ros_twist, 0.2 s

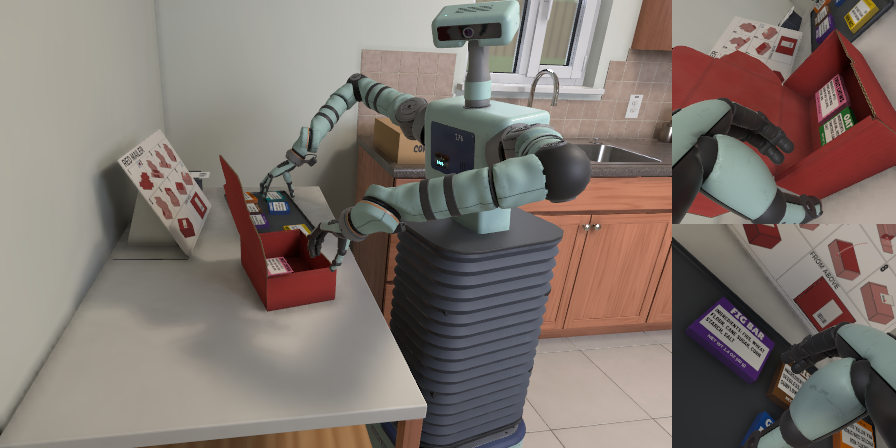R 445 -418 883, 0 0 -100, 98 -17 0, 78, tips 13 -6 105, 18 85 105, 4 85 105. L 521 178 937, 18 -19 -96, -33 91 -24, 40, tips 13 -13 105, 18 -66 105, 4 -66 106. Base. Camera 860 999 1359, -38 -85 -36, -92 39 5

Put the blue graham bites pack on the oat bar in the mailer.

right_twist: {linear: {x: -0.065, y: -0.216, z: -0.038}, angular: {x: 0.01, y: 0.00, z: -0.12}}
right_gripper: {position: 0.077}
right_thumb: {thumb_x: 0.000, thumb_y: 0.000, thumb_z: 0.000}
right_index: {index_x: 0.000, index_y: 0.000, index_z: 0.000}
right_middle: {middle_x: 0.000, middle_y: 0.000, middle_z: 0.000}
left_twist: {linear: {x: 0.000, y: 0.000, z: 0.000}, angular: {x: 0.00, y: 0.00, z: 0.00}}
left_gripper: {position: 0.040}
left_thumb: {thumb_x: 0.000, thumb_y: 0.000, thumb_z: 0.000}
left_index: {index_x: 0.000, index_y: 0.000, index_z: 0.000}
left_middle: {middle_x: 0.000, middle_y: 0.000, middle_z: 0.000}
cmd_vel: {linear: {x: 0.000, y: 0.000}, angular: {z: 0.00}}
